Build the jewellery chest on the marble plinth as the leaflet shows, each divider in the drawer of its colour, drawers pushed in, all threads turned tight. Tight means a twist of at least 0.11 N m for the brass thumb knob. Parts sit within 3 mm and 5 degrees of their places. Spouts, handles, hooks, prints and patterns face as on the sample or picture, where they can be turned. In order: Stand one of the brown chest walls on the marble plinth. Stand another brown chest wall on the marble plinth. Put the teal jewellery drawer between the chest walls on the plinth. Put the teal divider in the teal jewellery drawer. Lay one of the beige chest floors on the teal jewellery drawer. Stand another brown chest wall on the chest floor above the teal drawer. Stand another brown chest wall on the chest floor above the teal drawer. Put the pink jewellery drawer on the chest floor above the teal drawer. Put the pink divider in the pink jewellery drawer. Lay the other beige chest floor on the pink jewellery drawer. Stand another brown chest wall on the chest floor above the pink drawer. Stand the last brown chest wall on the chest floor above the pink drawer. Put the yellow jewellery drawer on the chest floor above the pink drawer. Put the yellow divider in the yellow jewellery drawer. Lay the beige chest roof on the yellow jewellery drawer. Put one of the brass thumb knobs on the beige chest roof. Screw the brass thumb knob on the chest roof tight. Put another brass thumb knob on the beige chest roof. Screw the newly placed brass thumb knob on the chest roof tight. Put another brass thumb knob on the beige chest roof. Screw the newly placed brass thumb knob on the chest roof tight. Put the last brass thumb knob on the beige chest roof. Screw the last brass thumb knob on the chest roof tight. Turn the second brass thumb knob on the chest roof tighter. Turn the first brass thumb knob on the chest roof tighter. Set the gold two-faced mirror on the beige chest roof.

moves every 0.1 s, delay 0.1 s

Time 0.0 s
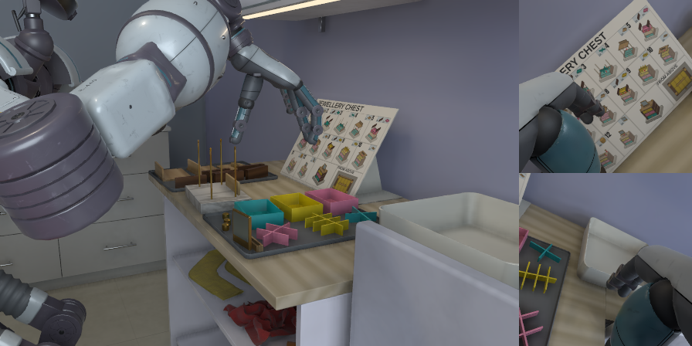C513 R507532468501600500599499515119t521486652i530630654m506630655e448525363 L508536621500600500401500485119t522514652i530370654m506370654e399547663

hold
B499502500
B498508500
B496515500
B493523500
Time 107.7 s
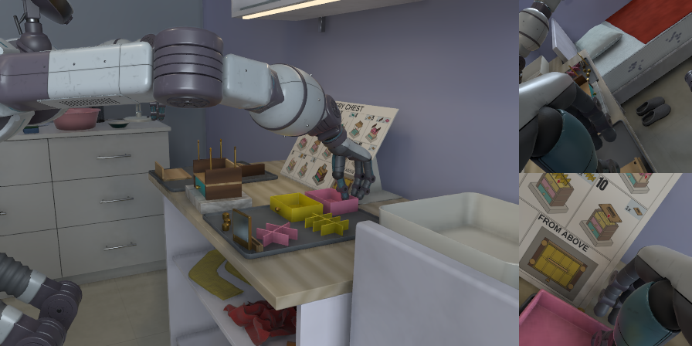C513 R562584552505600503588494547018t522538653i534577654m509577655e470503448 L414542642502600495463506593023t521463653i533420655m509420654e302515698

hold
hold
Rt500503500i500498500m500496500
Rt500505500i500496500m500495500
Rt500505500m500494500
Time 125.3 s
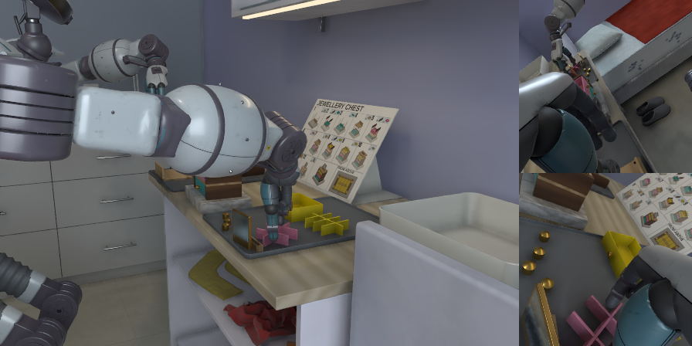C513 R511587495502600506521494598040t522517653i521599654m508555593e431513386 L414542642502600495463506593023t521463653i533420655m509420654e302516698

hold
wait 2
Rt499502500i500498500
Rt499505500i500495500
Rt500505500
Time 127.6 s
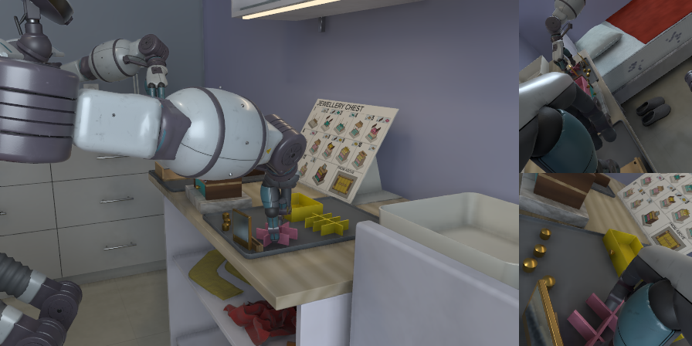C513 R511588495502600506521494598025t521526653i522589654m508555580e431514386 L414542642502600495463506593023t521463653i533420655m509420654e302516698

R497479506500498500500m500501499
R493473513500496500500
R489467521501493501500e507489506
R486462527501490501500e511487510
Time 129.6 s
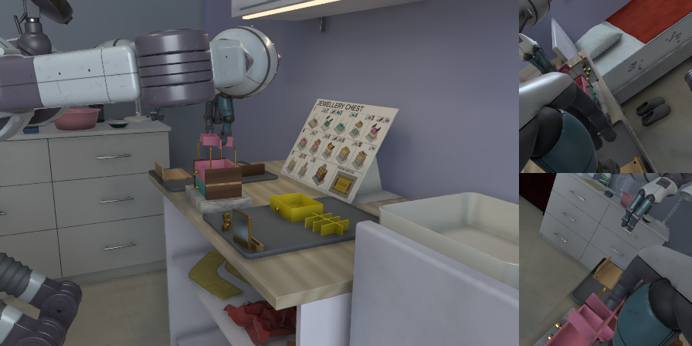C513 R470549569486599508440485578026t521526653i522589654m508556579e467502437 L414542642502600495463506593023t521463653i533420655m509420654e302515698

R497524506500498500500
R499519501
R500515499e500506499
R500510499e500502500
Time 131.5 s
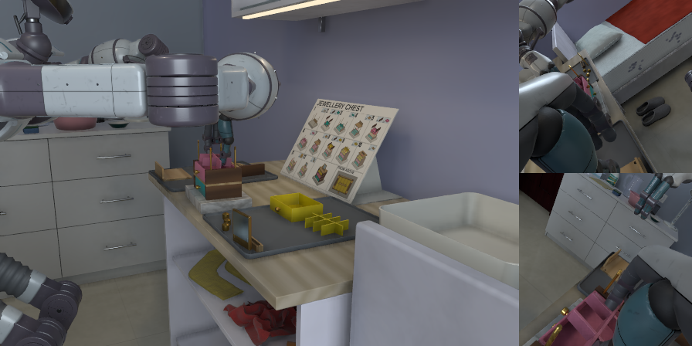C513 R470562571486599509437484576026t521526653i522589654m508556579e469511441 L414542642502600495463506593023t521463653i533420655m509420654e302515698

R499504501499500496500
R498503501498500495500
R498503500498500495500
R498501501498500495500e500489501
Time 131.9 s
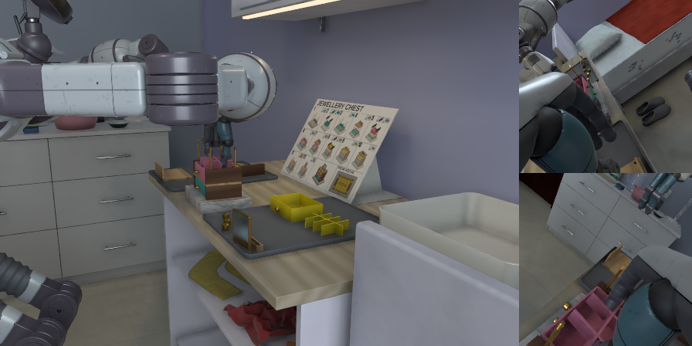C513 R470564571491599507436489576026t522526653i522589654m508556579e469510441 L414542642502600495463506593023t521463653i533420655m509420654e302515698

R498502501499500495500
R498501501499500496500
hold
hold
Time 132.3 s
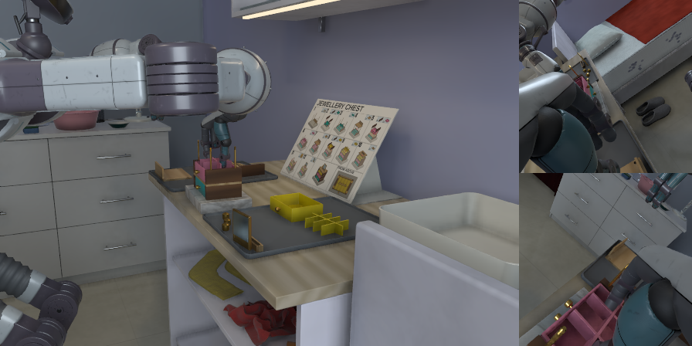C513 R469565571498600505436495576026t522526653i522589654m508556579e469506442 L414542642502600495463506593023t521463653i533420655m509420654e302515698

hold
R500504500
R500507500
R500509499
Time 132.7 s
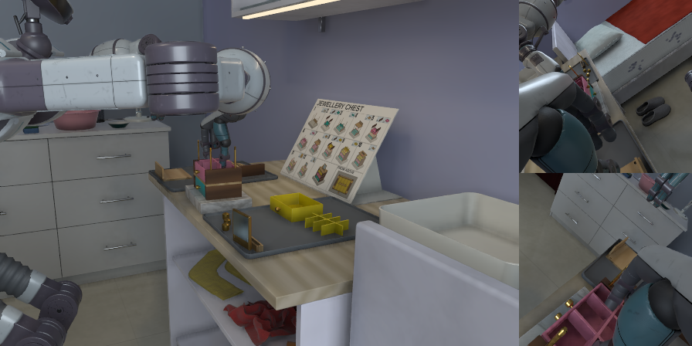C513 R469566571498600505436495576026t522526653i522589654m508556579e469507442 L414542642502600495463506593023t521463653i533420655m509420654e302515698

R501509500
R500509500500499499500
R500508500e501501503
R500505500e500499500
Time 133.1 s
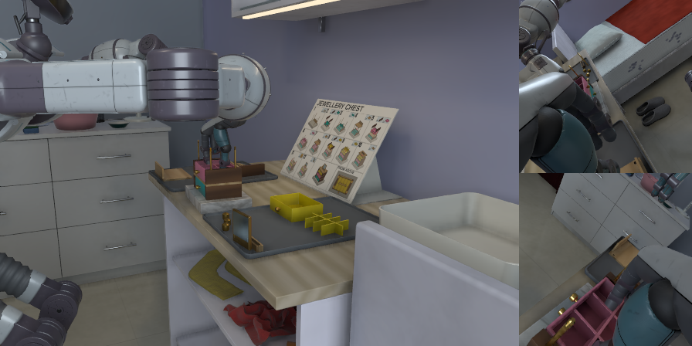C513 R469570571498600505435495576026t522526653i522589654m508556579e469509442 L414542642502600495463506593023t521463653i533420655m509420654e302515698

R500502500
hold
hold
Rt501512498i501488498 L500502500500505499500t500499500i500501500m500501500
R500500500t500504499i500496499 L500505500500511499500t500498500
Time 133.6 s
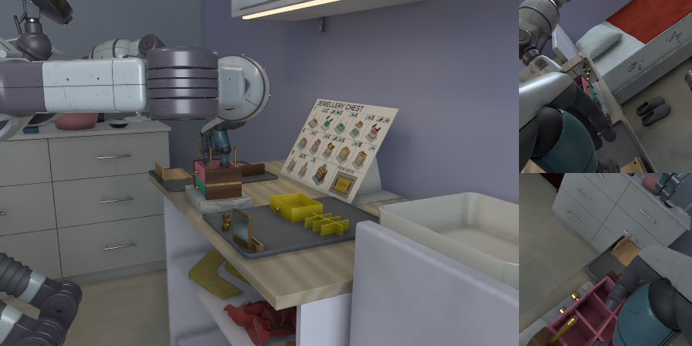C513 R469570571499600505435495576026t522526653i522589654m508556579e469509442 L414542642502600495463506593023t521463653i533420655m509420654e302515699

Rt500499500i500501500 L501510500500517500500t501493499i500504499m500503499
R500499500 L501515500500522501500t500501500i500501500m500500501
R500497500 L501521500500528501500t500502500m500501500
R500495500t500499500i500501500 L501525500500533500500t500503501
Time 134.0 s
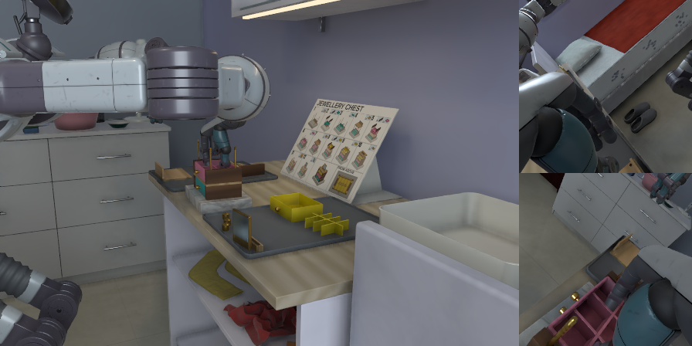C513 R469570571499600505435495576028t521525653i522591654m508556579e469509442 L414546642502600494484506599017t522460652i533423654m509422654e308514700

R501489500t500497500i499503500 L501529501500535500500
R501482500t500493500i499507500m500499504 L501531500501536500500
R500471500i500506500m500500507e499483501 L501533500501536501500
R500464498499501500500t500497500i500503500m500500507e498479499 L501533500501536501500
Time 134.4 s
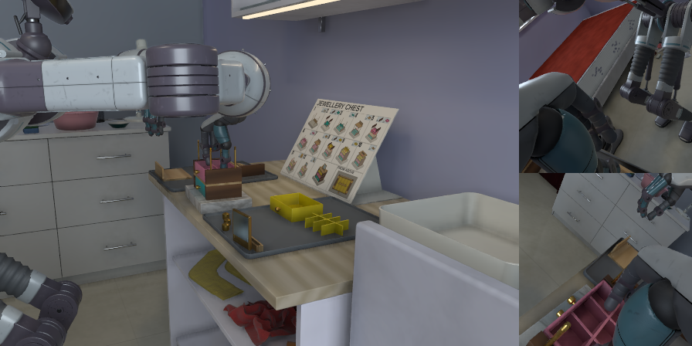C513 R470566571499600505435495576033t521521653i521594654m508555580e469507442 L414558642499600494532506595020t521463653i533422655m509422654e322513703

R503458492499504500500m500500507e495478492 L501533500501536500500
R507458483500507501500m500499506e490478480 L501533500501535500500
R511462472501511501500m500499505 L501528499501532500500
R515471462500516500500m500500503 L500524499501526500500
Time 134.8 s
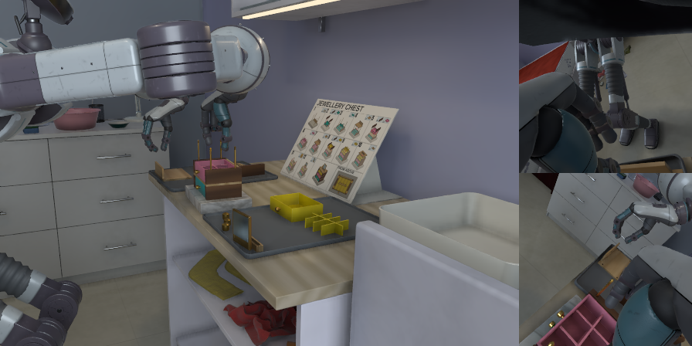C513 R471550568499600504439496579038t521518653i521598654m508555590e467498438 L414571642497600495574506567020t521463653i533422655m509422654e339514704

R519483452500521500500e472491446 L500518499501520500500
R521491444500524500500e466493442 L500513499501514500500
R522497439500525501500e461498440 L500506499501508500500e509497500
R523499439500525501500e459501444 Le505497499
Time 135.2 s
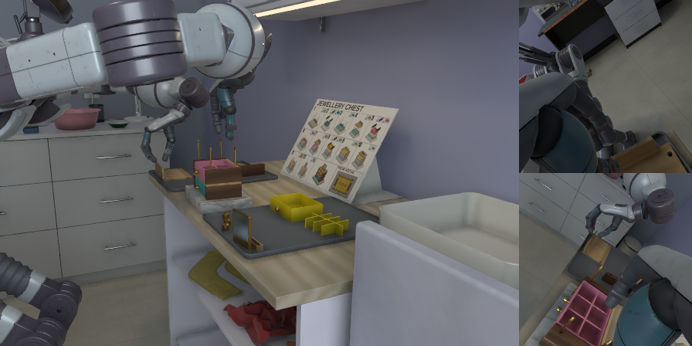C513 R478542550500600505463495593038t521518653i521598654m508555592e456493418 L414580642496600497591505542020t521463653i533422655m509422654e348515704

R524499440501525500500e458503448
R523500442500525500500e458504453
R520500448500522500500e463503463
R516500457499519500500e469502471
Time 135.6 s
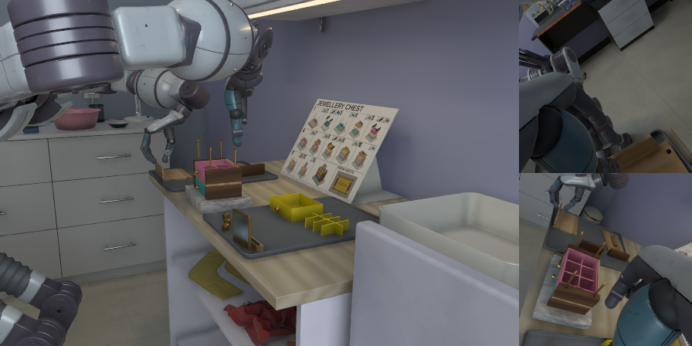C513 R489541522501600506502494600038t521518653i521598654m508555592e435495392 L414580642496600497592505540020t521463653i533422655m509422654e349515704

R513500468499514500500e477500480
R510500477500510499500
R505501488
R502500496499502500500
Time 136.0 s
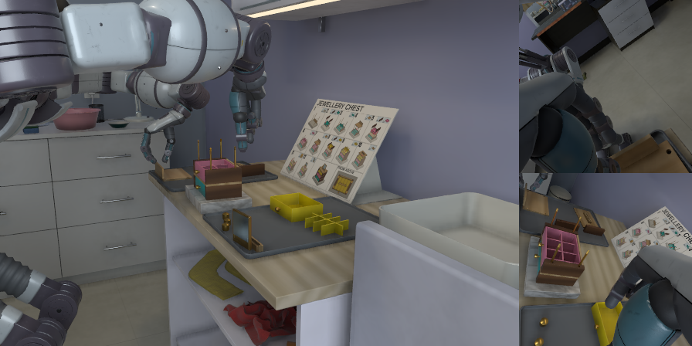C513 R494541510502600506519494598038t521518653i521598654m508555592e429496387 L414580642495600498592505540020t521463653i533422655m509422654e349515704

R500500500
hold
hold
L500502500
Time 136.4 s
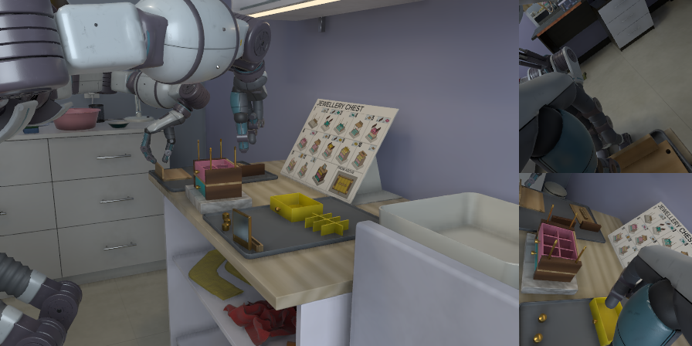C513 R494541509502600505521494598038t521518653i521598654m508555592e428496386 L414580642495600498592505540020t521463653i533422655m509422654e349515704

L500505500
L500507501
L500507501
L500506500
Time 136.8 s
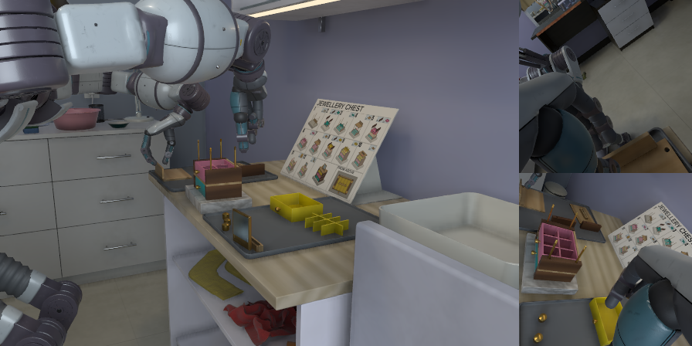C513 R494541509502600505521494598038t521518653i521598654m508555592e428495386 L414582642495600498592505540020t521463653i533422655m509422654e349515704

L500506500
L500506500
L500506500
L500506500
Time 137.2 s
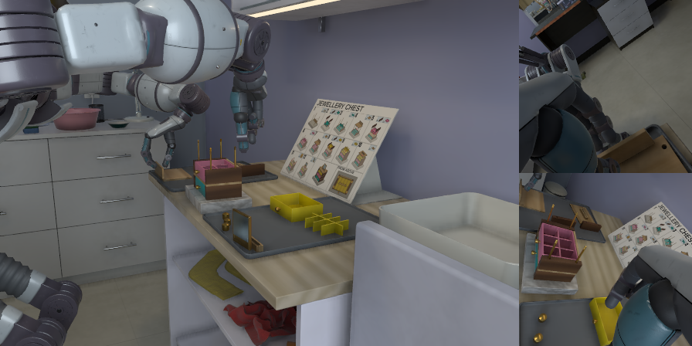C513 R494541509502600505521494598038t521518653i521598654m508555592e428495386 L414584642495600498592505540020t521463653i533422655m509422654e349516704

L500505500
hold
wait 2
Lt500496500i500503500m500502500
Lt500494500i500505500m500504500
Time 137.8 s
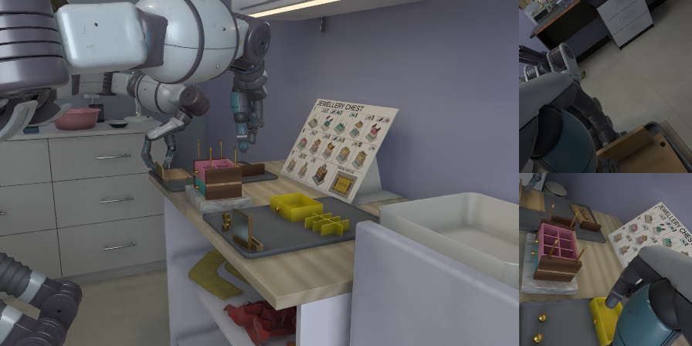C513 R494541509502600505521494598038t521518653i521598654m508555592e428495386 L414586642495600498592505540020t521463653i533422655m509422654e349516704

Lt500494500i500505500
Lt500495500i500505500m500504500
Lt500495500i500505500m500504500
Lt500495500i500506500m500504500
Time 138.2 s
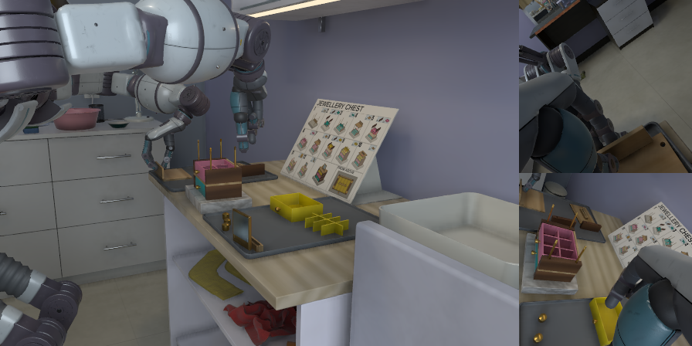C513 R494541509502600505521494598038t521518653i521598654m508555592e428495386 L414586642495600498592505540007t522455654i534429655m509427654e349516704

Lt500495500i500501500m500505501
Lt500500499m500505500
Lt500495498i499505498m500501499
Lt501486495i499509497m499504496
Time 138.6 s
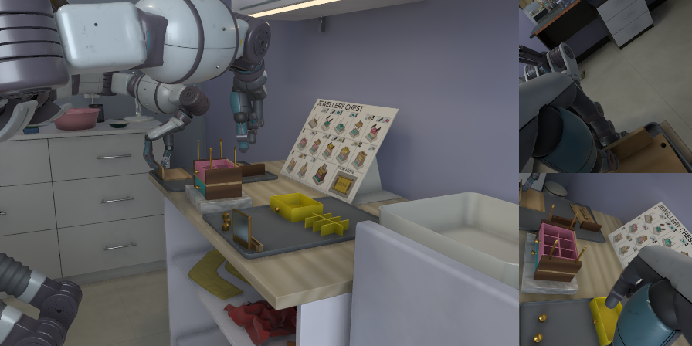C513 R494541509502600505521494598038t521518653i521598654m508555592e428495386 L414586642495600498592505540003t522454654i534430655m509430656e349516704

Lt502477492i498512496m499507495
Lt503475490i497513495m499510495
L500500500t503476491
hold
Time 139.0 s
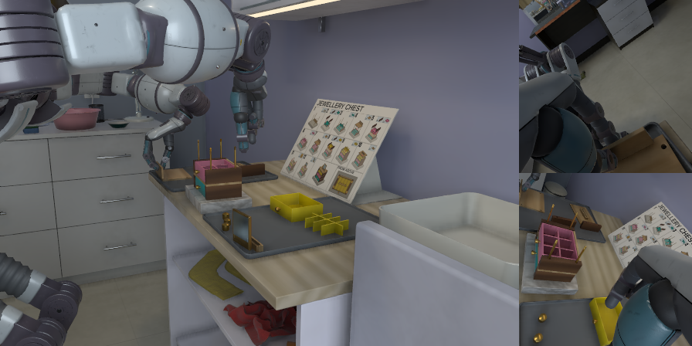C513 R494541509502600505521494598038t521518653i521598654m508555592e428495386 L414586642495600498592505540000t521452653i534432655m509430654e349516704

hold
L504495496500495500500
L508490492500489500500
L513484487500483500500
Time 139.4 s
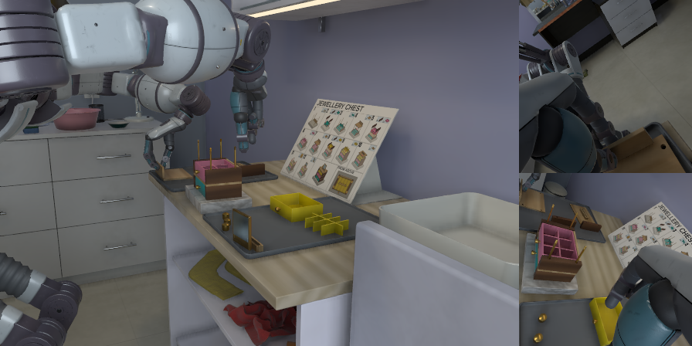C513 R494541509502600505521494598038t521518653i521598654m508555592e428495386 L415585641495600498590505544000t521452653i534432655m509431654e350516704

L516479483501478499500
L521473478501471499500
L525468475500466499500
L527466473500464499500
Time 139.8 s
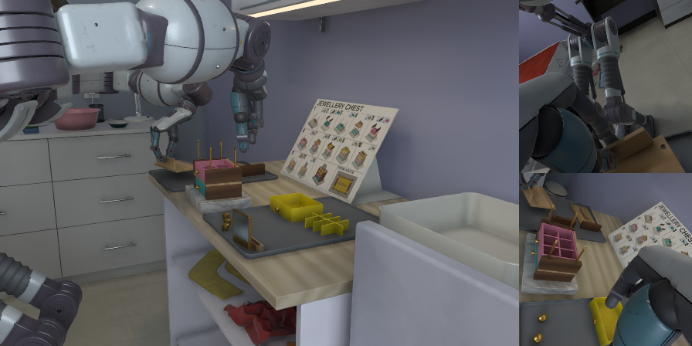C513 R494541509502600505521494598038t521518653i521598654m508555592e428495386 L422576634497600498569504572000t521452653i534432655m509431654e350515704

L527466473500463499500
L527466472500463499500e495492501
L527466472500463499500e497491500
L527465472500463499500e499491500
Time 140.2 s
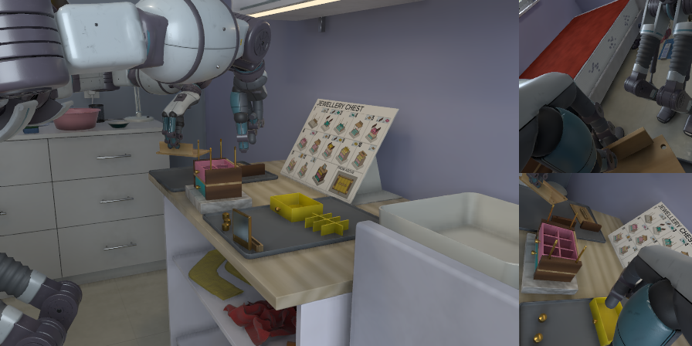C513 R494541509502600505521494598038t521518653i521598654m508555592e428495386 L434562622498600498525502597000t521452653i534432655m509431654e350512704

L527466472500463499500e499491501
L527466472500462498500
L527468471500463498500
L527472472500463499500
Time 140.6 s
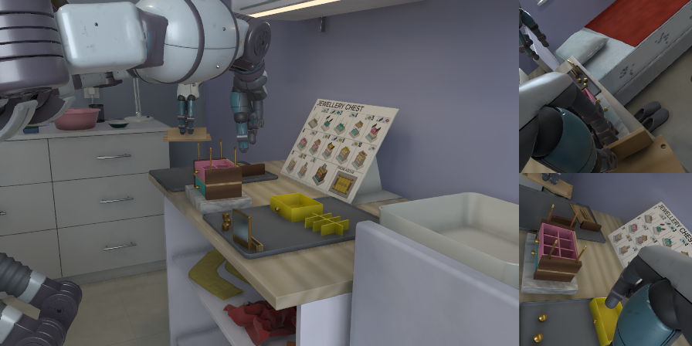C513 R494541509502600505521494598038t521518653i521598654m508555592e428495386 L445548611499600499473501596000t521452653i534432655m509431654e352508704

L528477472500463499500
L528483472500463499500
L528488472500464498500e530483493
L527493472500464499500e538480489
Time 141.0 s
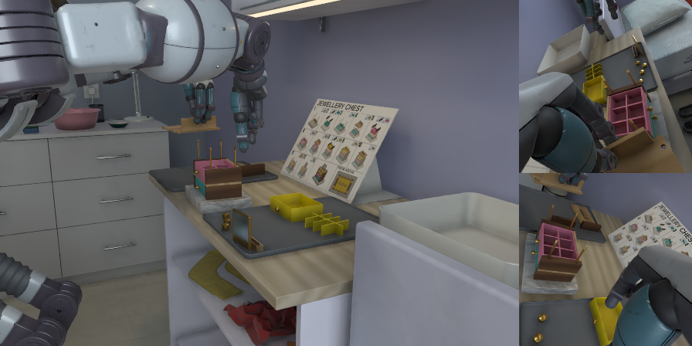C513 R494541509502600505521495598038t521518653i521598654m508555592e428495386 L456540600499600499429500571000t521452653i534432655m509431654e360504702

L527497472501463499500e545478486
L528499472501463499500
L529500472501463499500
L529499472501463499500
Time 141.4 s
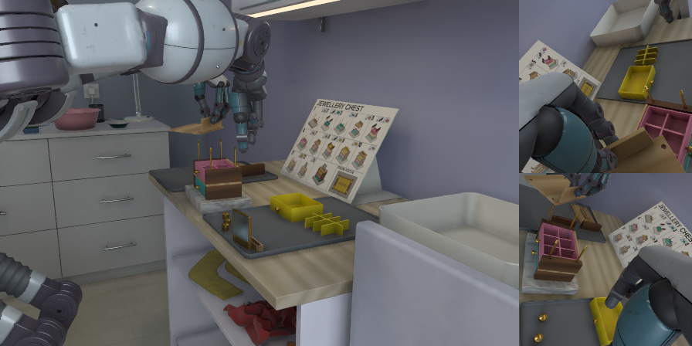C513 R494541509502600505521495598038t521518653i521598654m508555592e428496386 L467538589499600498404499527000t521452653i534432655m509431654e378496697

L528500472501463499500e565473461
R500500500 L525501475501467499500
L521503479501472499500
L515506485501479499500
